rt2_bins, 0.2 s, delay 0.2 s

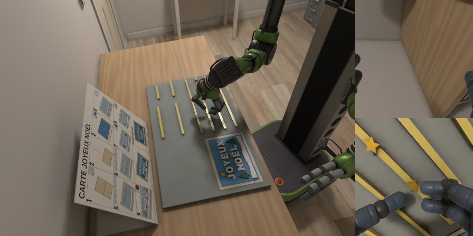R 505 -89 38, 0 0 -100, -57 82 -1, 15, tips 0 -17 130, 12 15 131, -12 15 131. L 492 370 144, 94 -5 -34, -34 2 -94, 126, tips 0 75 145, 12 -74 147, -12 -74 147. Base. Camera 869 469 776, -25 -61 -76, -88 47 -9

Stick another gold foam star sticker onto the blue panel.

0 128 128 127 128 128 128 224 128 128 128 128 128 128 128 128 128 128 128 128 128 128 128 0 128 128 128 128 128 128 128 128 128 128 128 128
